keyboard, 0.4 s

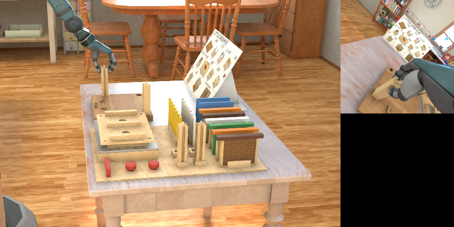R -270 654 2144, 3 100 0, 98 -3 18, 23, tips 15 29 124, 24 67 125, 6 67 125. Base. Camera 804, 1 37 93, 100 -2 0

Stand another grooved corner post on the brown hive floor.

> f3 x13 thumb -1 -19 6 index 2 9 3 middle 0 8 4
